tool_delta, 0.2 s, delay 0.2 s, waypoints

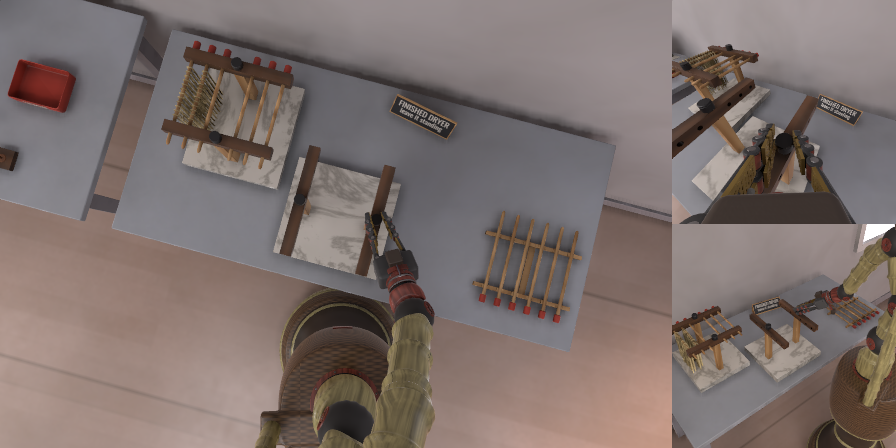R 107 1135 90, -21 60 77, 97 0 26, 28. Base. Camera 1412, 0 100 7, 100 0 0

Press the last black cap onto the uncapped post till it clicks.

R504501498499499500491 B500499500
